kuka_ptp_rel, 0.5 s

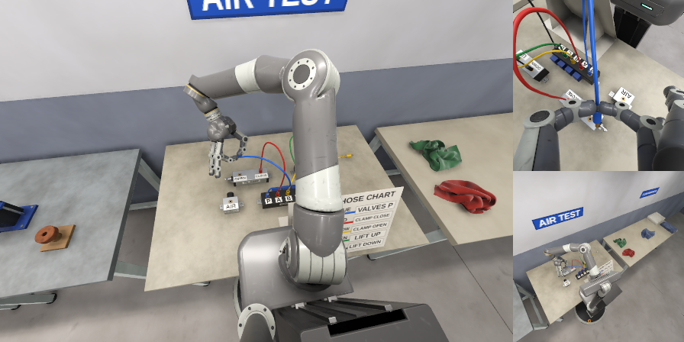R joints 12 50 55 90 -76 124 -116, 469 147 245, -50 -35 -79, -57 82 0, 2, tips 0 -16 158, 30 113 165, 0 10 160, -30 114 165. Torso joints 842. Base. Camera 9 145 848, 54 -9 -84, -16 -99 0

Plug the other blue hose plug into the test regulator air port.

PTP_REL {A1 -13.47, A2 5.93, A3 -5.97, A4 3.12, A5 -7.71, A6 8.72, A7 -7.29}
GRIP(0.0)
SET_thumb({thumb_x 0.0, thumb_y 2.8, thumb_z -1.5})
SET_index({index_x 0.0, index_y -4.5, index_z 3.8})
SET_middle({middle_x 0.0, middle_y -4.4, middle_z -2.8})
SET_ring({ring_x 0.0, ring_y -4.2, ring_z 2.5})
